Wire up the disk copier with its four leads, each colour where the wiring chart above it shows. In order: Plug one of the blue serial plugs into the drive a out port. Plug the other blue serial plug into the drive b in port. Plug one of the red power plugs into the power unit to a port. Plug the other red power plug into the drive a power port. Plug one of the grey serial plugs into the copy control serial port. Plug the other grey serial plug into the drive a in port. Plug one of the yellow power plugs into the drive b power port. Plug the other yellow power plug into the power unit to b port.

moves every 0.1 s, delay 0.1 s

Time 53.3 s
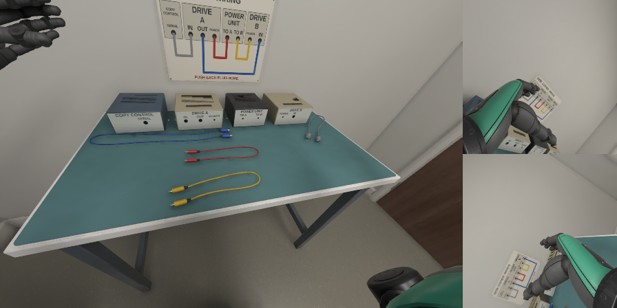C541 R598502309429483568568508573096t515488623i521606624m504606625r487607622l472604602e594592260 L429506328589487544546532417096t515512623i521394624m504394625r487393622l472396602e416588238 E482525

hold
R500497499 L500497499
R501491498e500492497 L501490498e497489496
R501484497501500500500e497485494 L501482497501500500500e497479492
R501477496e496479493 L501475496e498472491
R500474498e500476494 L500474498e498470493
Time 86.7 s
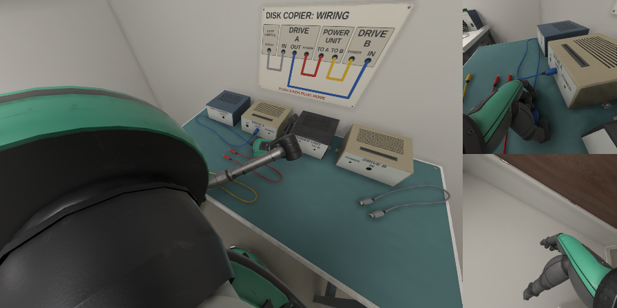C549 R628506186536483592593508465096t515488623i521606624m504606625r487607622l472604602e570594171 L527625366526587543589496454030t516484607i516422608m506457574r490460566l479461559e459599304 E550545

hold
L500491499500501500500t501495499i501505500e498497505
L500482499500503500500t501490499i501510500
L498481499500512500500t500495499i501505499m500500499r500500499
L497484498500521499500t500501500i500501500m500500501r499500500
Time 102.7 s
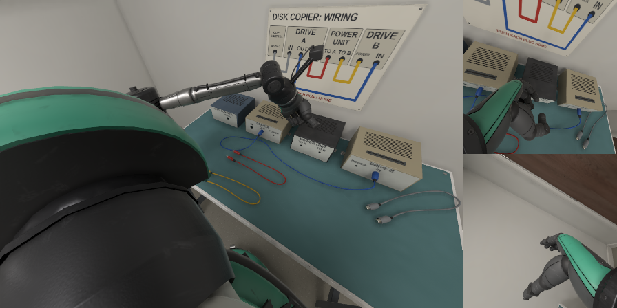C549 R628506186536483592593508465096t515488623i521606624m504606625r487607622l472604602e569595172 L559580347561564453477458412015t517475606i517432608m506457574r490460566l479461559e438552341 E550545

B501539556
B501545564
B500549570
B500552575
B500553577
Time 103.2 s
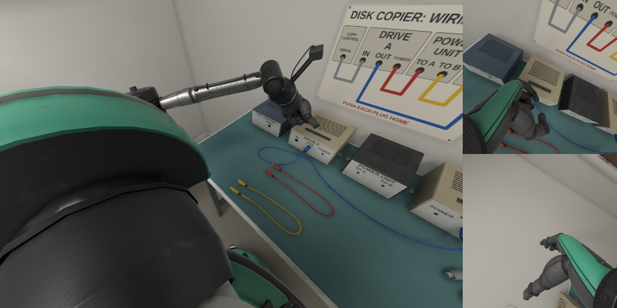C549 R628506186536483592593508465096t515488623i521606624m504606625r487607622l472604602e570595171 L559580347561564453477458412015t517475606i517432608m506457574r490460566l479461559e439551340 E550545

B500552576
B500551573
B501548568
B501543562
B500537554
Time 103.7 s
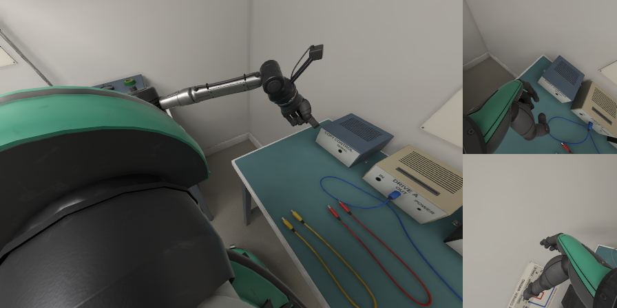C549 R628506186536483592593508465096t515488623i521606624m504606625r487607622l472604602e570595171 L559580347561564453477458412015t517475606i517432608m506457574r490460566l479461559e439551339 E550545

B501530544
B501522532
B501513519
B500505508
hold
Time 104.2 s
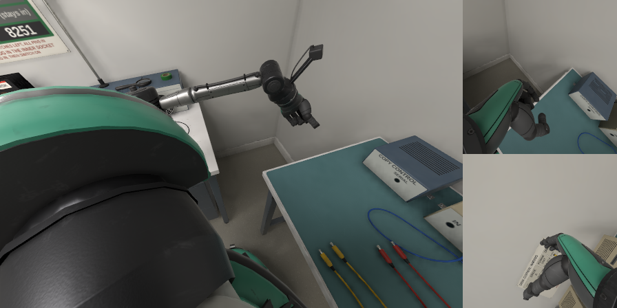C549 R628505186536483592593507465096t515488623i521606624m504606625r487607622l472604602e571595170 L559580347561564453477458413015t517475606i517432608m506457574r490460566l479461559e440551339 E550545

hold
hold
hold
L499500501
hold
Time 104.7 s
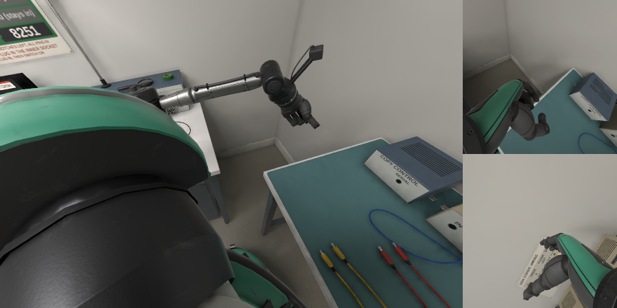C549 R628506186536483592593508465096t515488623i521606624m504606625r487607622l472604602e570595171 L559580347561564453477458412015t517475606i517432608m506457574r490460566l479461559e439551340 E550545

hold
E498500
E485499
E462498
E433497
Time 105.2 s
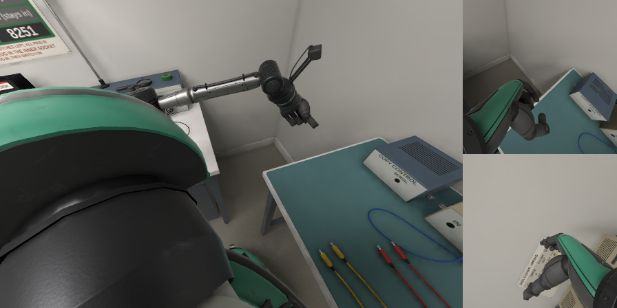C549 R629506190533483593594508468096t515488623i521606624m504606625r487607622l472604602e572595173 L555580349562564455480458412015t517475606i517432608m506457574r490460566l479461559e436551338 E549545

E403496
E377494
E356493
E342492
E335492
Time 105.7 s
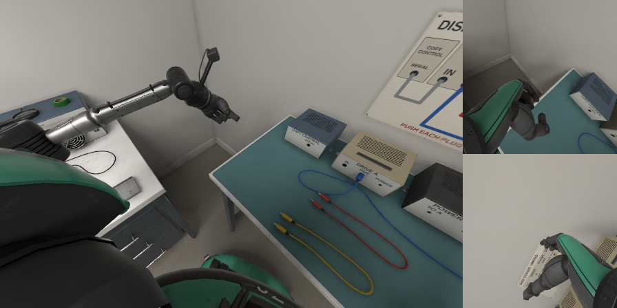C549 R633506257484483597598508518096t515488623i521606624m504606625r487607622l472604602e592594215 L492580361576564491525458413015t517475606i517432608m506457574r490460566l479461559e392551293 E519544

E336492
E344493
E359494
E381495
E408496
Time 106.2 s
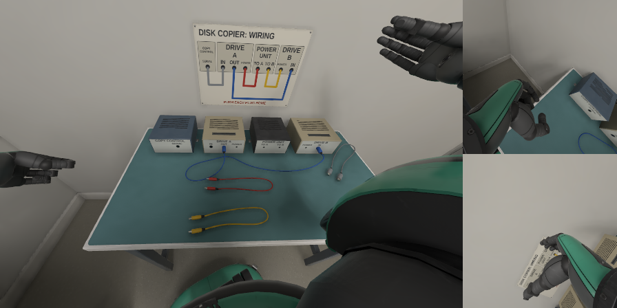C547 R568506348416483551550508586096t515488623i521606624m504606625r487607622l472604602e572595289 L397580308557564552582458462015t517475606i517432608m506457574r490460566l479461559e384552189 E470541

E440497
hold
hold
hold
hold
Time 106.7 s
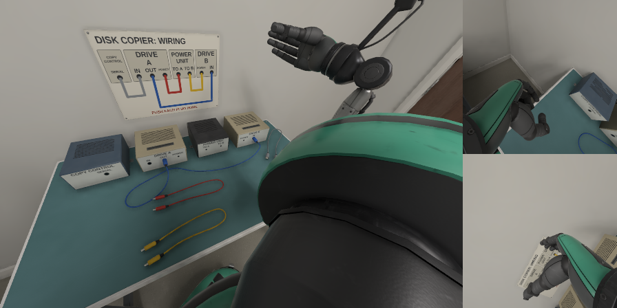C544 R525507364404483520519508598096t515488623i521606624m504606625r487607622l472604602e549596310 L377581270536564568590458491015t517475606i517432608m506457574r490460566l479461559e404553152 E451540

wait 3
Rm500499500
Ri498500500m500485500r500492501l500499501
Ri496500500m500453485r500462496l502480507
Ri495500500m501445465r502437471l505448498
Rm502459453r502447450l507438471
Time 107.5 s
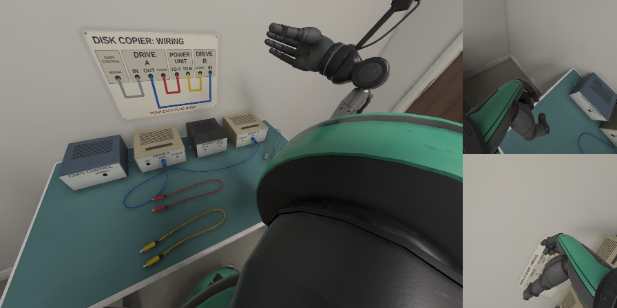C544 R525507364404483520519508598085t515488623i518605624m504571618r487580621l473591608e549596310 L377581269536564568590458492015t517475606i517432608m506457574r490460566l479461559e405553152 E450540

Ri498500500m502483465r502475452l505460452
Rr501496474l502487464
Rl500500483
Rr500500498
R495502501499499498500t500505501i500495501r500500498l500501497
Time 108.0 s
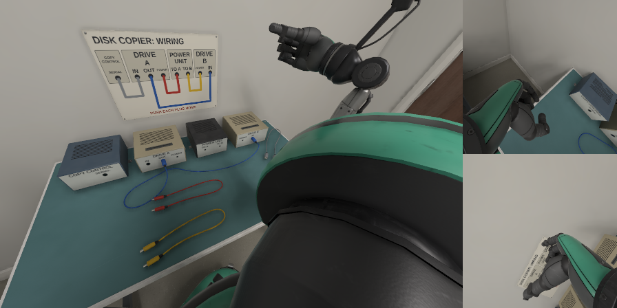C544 R525507364404483520519508598071t515488623i515605624m506543575r490540568l478538562e549596310 L377581269536564568590458492015t517475606i517432608m506457574r490460566l479461559e405553152 E450540

R485506504498497496500t500511501i500489501
R474511507496494493500t500512501i500488501
R466516508495492490500t500511499i500488495
R460520508494491487500t500510494i500487487
R457524506493490486500t500512486i500487483
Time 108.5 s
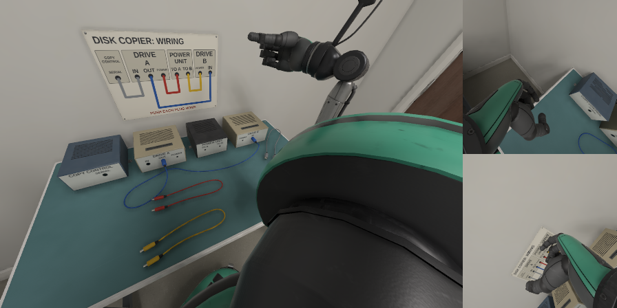C544 R512513366401496511511512599048t515503624i516588622m506543575r490540566l478539560e551595310 L377581269536564568590458492015t517475606i517432608m506457574r490460566l479461559e405553152 E450540

R456527504493490486500t501511484i501490488
R457529501494490485500t500509488i501490495
R458531499494491484500t501511494i501490499
R459532496495491484500t501510498i501495500
R461534493495491484500t501510500i500495500
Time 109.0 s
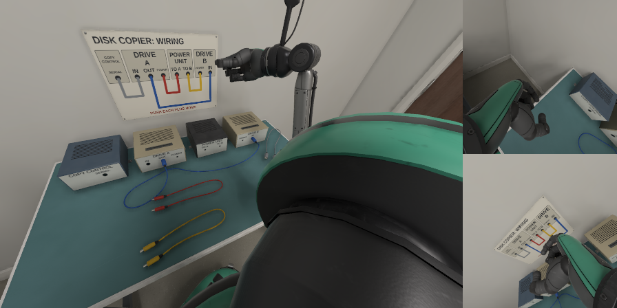C544 R489530367403524492498523597021t516521606i517569608m506543575r490540566l478539560e557591314 L377581269536564568590458492015t517475606i517432608m506457574r490460566l479461559e405553152 E450540

R462536491495492484500t500499500i501497499m500500499
R464536488496492484500t500505497i502489495m500500497r500501498l501500498
R465537486497492483500t500497500i500498500m500501500r500501500l501500500
R467538484498492483500t500502501m500500501r500500501
R469538481499493483500t500501501i499501502r500500501
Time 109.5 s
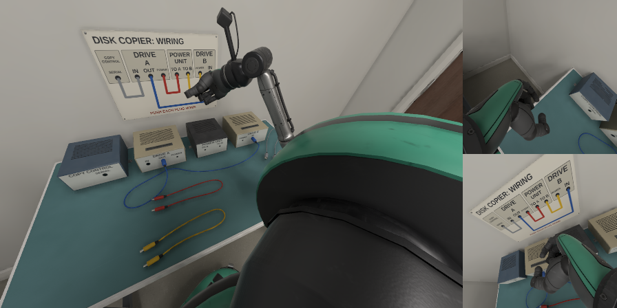C544 R468554359420554474491532594013t517526606i518564607m506544574r490540566l479539559e559584321 L377581269536564568590458492015t517475606i517432608m506457574r490460566l479461559e405553152 E450540

R471539478500493484500t501511496i502490496m500500498r500500498l500500498
R473539476502493484500t501502500i500501501m499500500r500500501l500500501
R475539473503493484500i499504501m500500501r500500501l500500501
R477539471504494484500r500500501l500500501
R480539469506493485500
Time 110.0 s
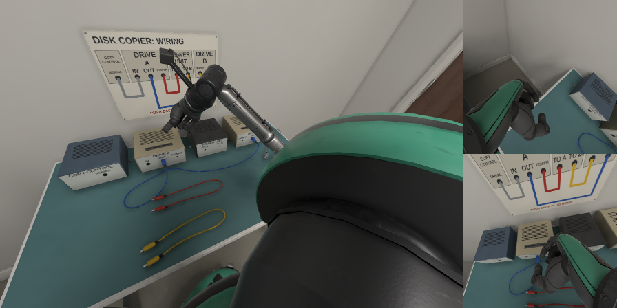C544 R455574347441574468489533594009t518530606i518564608m506543574r490540566l479539560e556580326 L377581269536564568590458492015t517475606i517432608m506457574r490460566l479461559e405553152 E450540

R482539466508493487500
R485538463510493488500
R489538461512492489500
R494537460512491492500
R499537459512490494500
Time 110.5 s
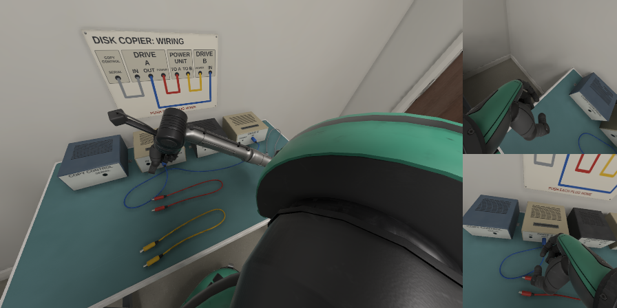C544 R448597328464590477482518597010t518529607i517565608m506543575r490540566l479539560e548583326 L377581269536564568590458492015t517475606i517432608m506457574r490460566l479461559e405553152 E450540

R505536460512490496500
R509534462510490498500e513505492
R511529468508491499500
R512523476505493500500
R509515485503495500500
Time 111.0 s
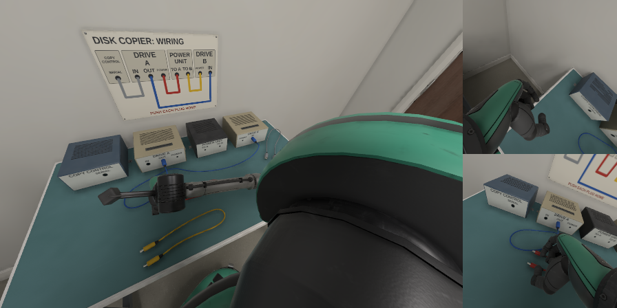C544 R452615309472595489466501594010t518529607i517565608m506543575r490540566l479539560e552587321 L377581269536564568590458492015t517475606i517432608m506457574r490460566l479461559e405553152 E450540

R504507493
hold
hold
hold
hold
R500508506
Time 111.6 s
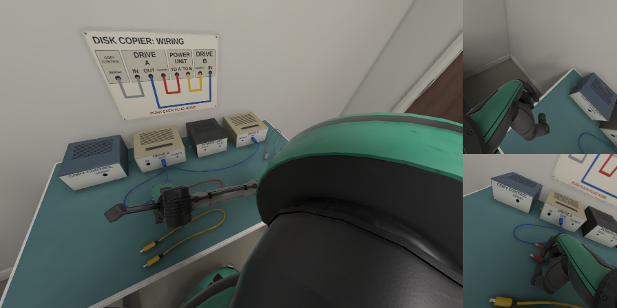C544 R454618307473596490463500593010t518529607i517565608m506543575r490540566l479539560e555587320 L377581269536564568590458492015t517475606i517432608m506457574r490460566l479461559e405553152 E450540

R499517511499501500500
R499522512499502500500
R500522509
R501518505
R500512503
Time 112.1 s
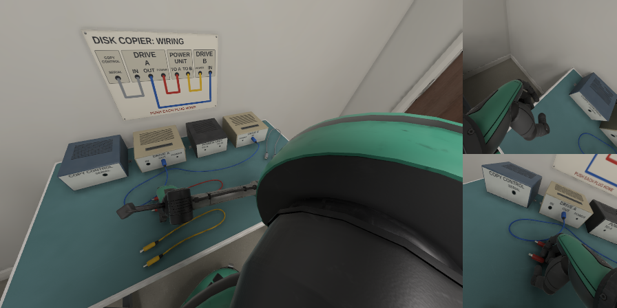C544 R454627311473596489465501594010t518529607i517565608m506543575r490540566l479539560e557587319 L377581269536564568590458492015t517475606i517432608m506457574r490460566l479461559e405553152 E450540

R500506501
hold
hold
Rt499499501i500500501
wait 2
Rt499505501i500496501
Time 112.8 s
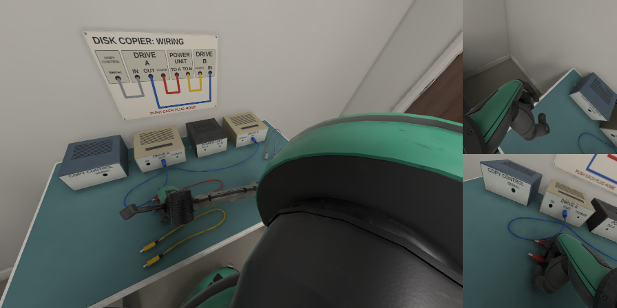C544 R453629312472595489465500594010t518529606i518565607m506543575r490540566l479539560e557587319 L377581269536564568590458492015t517475606i517432608m506457574r490460566l479461559e404553152 E450540

Rt499505500
Ri500495500
Ri501495500
Ri501495500
Rt500501500i501495500
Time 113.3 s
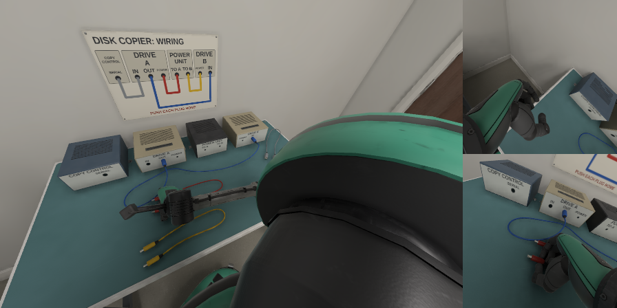C544 R453629312472595489465500594003t518534606i518560608m506543575r490540566l479539560e557587319 L377581269536564568590458492015t517475606i517432608m506457574r490460566l479461559e404553152 E450540

Rt500498500i499500500
Rt500501499i500498499m500500498r500500499l500500499
Rt500504498i500496498m500500497r500500497l501500497
Rt501506498i501494498m500500497
Ri501495498m500500497r500500497l501501497
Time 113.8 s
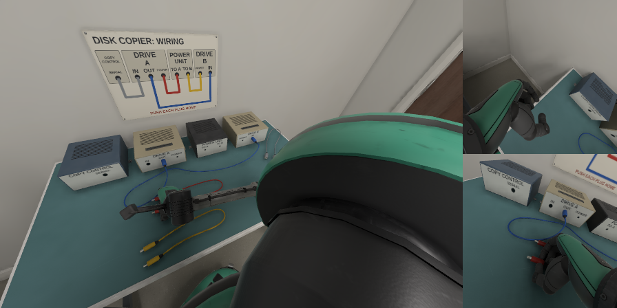C544 R453629312472595489465500594001t518534605i519557607m507543573r490540565l479539559e557587319 L377581269536564568590458492015t517475606i517432608m506457574r490460566l479461559e405553152 E450540

Rt500507498i501494498m500500497r500500497l501500497
Ri501494498m500500497r500500497l500500498
Rm500500497r500500497l500500498
hold
Ri501493497m500500497r500501497l500501498
